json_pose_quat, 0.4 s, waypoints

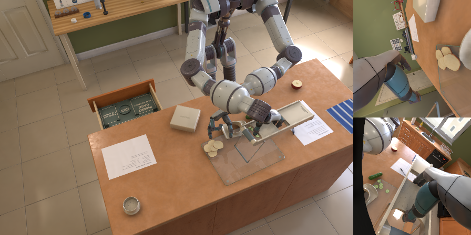R 820 -270 431, -1 -5 -100, -1 100 -5, 101, tips 20 -2 154, 30 119 155, 6 120 155. L 700 -454 334, 84 -38 -38, 41 91 0, 58, tips 21 -5 153, 21 -111 154, 8 -54 93. Base. Camera 1433 -999 1681, -56 23 -79, 43 90 -5
{"right": {"position": [0.820, -0.270, 0.431], "rotation": [0.003, 0.005, -1.000, 0.027], "gripper": 0.101, "thumb": [0.020, -0.002, 0.154], "index": [0.030, 0.119, 0.155], "middle": [0.006, 0.120, 0.155]}, "left": {"position": [0.700, -0.454, 0.334], "rotation": [0.544, 0.175, 0.812, -0.117], "gripper": 0.058, "thumb": [0.021, -0.005, 0.153], "index": [0.021, -0.111, 0.154], "middle": [0.008, -0.054, 0.093]}, "base": [0.000, 0.000, 0.000]}

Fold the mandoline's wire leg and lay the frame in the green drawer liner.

{"right": {"position": [0.819, -0.266, 0.435], "rotation": [0.006, 0.005, -1.000, 0.019], "gripper": 0.086, "thumb": [0.022, 0.030, 0.155], "index": [0.029, 0.095, 0.156], "middle": [0.006, 0.108, 0.154]}, "left": {"position": [0.704, -0.457, 0.336], "rotation": [0.544, 0.175, 0.812, -0.118], "thumb": [0.022, -0.005, 0.153], "index": [0.021, -0.112, 0.154]}}
